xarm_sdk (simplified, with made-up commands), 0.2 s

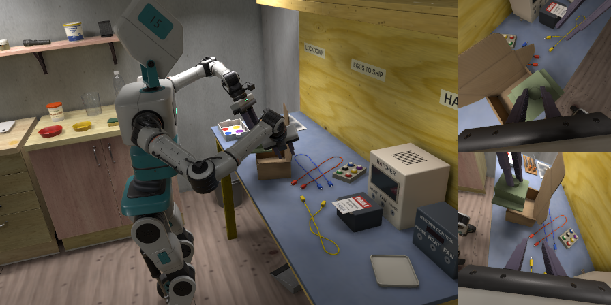R 551 -193 201, 29 58 -76, 96 -14 26, 40. L 482 18 211, 35 -27 -90, -62 -79 0, 32. Base. Camera 243 -1508 859, 6 90 -43, 99 -11 -9
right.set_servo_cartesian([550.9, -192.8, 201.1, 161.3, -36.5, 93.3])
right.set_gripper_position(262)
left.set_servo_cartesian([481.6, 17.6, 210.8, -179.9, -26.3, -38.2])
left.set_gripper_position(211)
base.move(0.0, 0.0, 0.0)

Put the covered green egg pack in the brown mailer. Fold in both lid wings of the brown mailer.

right.set_servo_cartesian([551.0, -192.5, 201.1, 161.3, -36.5, 93.3])
left.set_servo_cartesian([506.2, 38.9, 195.2, -179.9, -26.3, -37.9])
left.set_gripper_position(171)
